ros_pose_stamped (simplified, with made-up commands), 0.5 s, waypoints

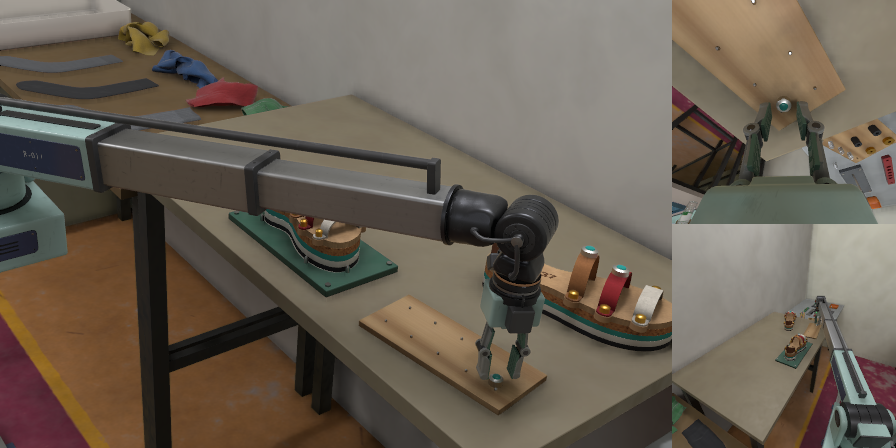R 487 -897 43, 0 0 -100, 86 -50 0, 33. Base. Camera -331 -1505 795, 56 68 -48, 80 -60 7
pose: {position: {x: 0.4873, y: -0.8973, z: 0.0435}, orientation: {x: 0.867, y: 0.499, z: 0.001, w: 0.000}}
gripper: {position: 0.0330}
base: {forward: 0.0000, left: 0.0000, turn_left: 0.000}

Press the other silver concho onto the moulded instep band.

pose: {position: {x: 0.4872, y: -0.8971, z: 0.0285}, orientation: {x: 0.867, y: 0.499, z: 0.001, w: 0.000}}
base: {forward: 0.0000, left: 0.0001, turn_left: 0.000}
